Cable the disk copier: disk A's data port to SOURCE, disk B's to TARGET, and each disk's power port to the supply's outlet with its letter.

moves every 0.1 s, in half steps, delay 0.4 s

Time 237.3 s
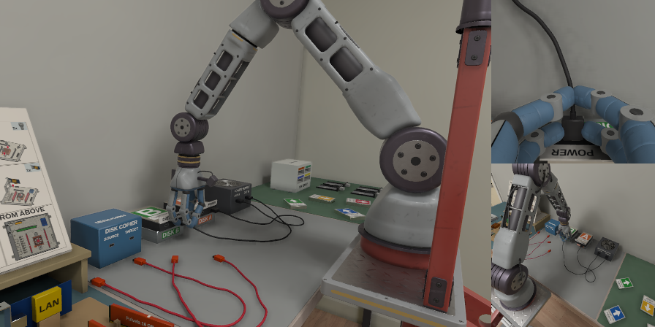C509 R465574464500600502452502412000t518495646i518505646m482515646r482483646e520438441

R510484493500502500500m500501500
R518474475499514499500i500501500r500501500
R523470455497526500500
R525476438499532501500
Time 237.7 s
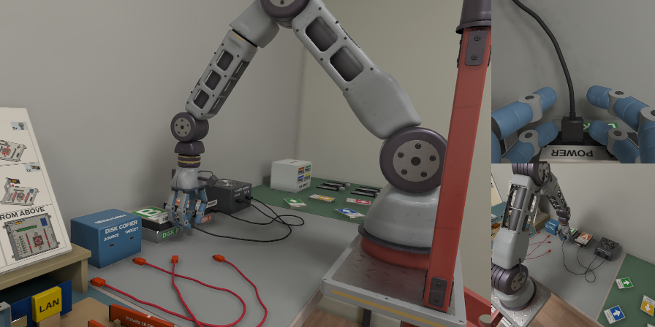C509 R465573463500600502452502412027t518478646i518521646m482523647r482477647e520437441

R523488426500534500500
R517498420499534499500
R513504419499534499500
R503514421499534499500
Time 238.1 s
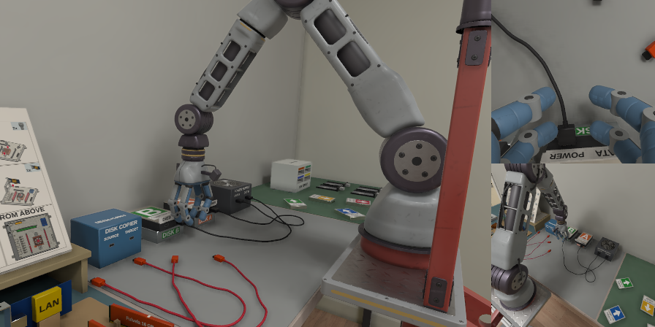C509 R469568457500600501441501419029t518477646i518522646m482523647r482477647e525433437

R490522423497534500500
R479530431497534500500
R474530443499532501500
R476524461500528500500
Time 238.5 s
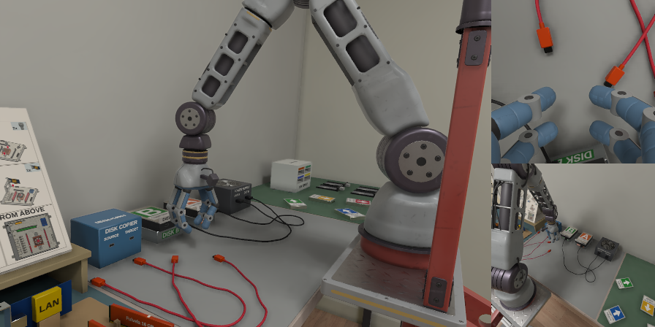C509 R473568439501600501422501437029t518477646i518522646m482523647r482477647e527429429

R484514476499524499500
R491508489497514500500
hold
R500500500
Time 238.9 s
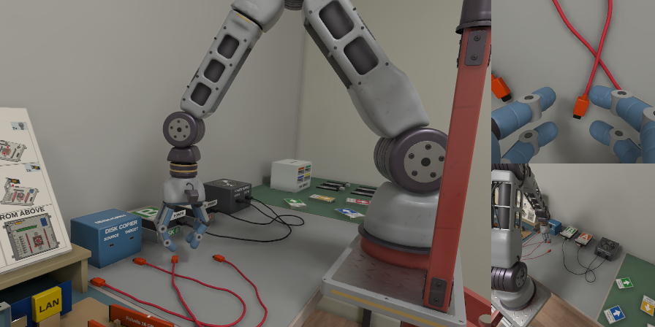C509 R468574426500600500409500458029t518477646i518522646m482523647r482477647e522433422

R500498500500500500500
hold
R500500500
R500504500t500501500i500499500m500498500r500502500
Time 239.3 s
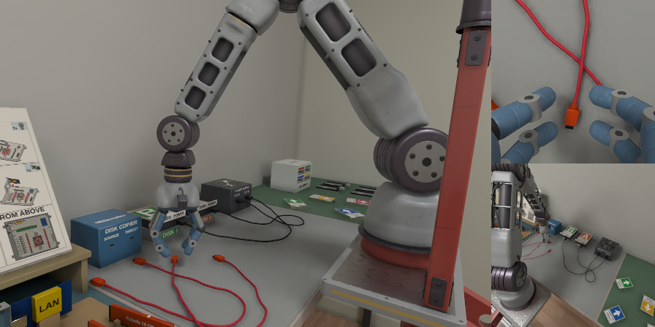C509 R466575424501600499406500466029t518477646i518522646m482523647r482477647e519435420

R500514500500504500500t500502499i500497499m500496499r500504499
R500526500500508500500t500508497i500487496m500487496r500513496
R501534501500506500500t500499500i500499500m500499500r500501500
R501532501500504500500t500505499i500493498m500493498r500507498
R500524500t500498502i500505502m500505502r500495502
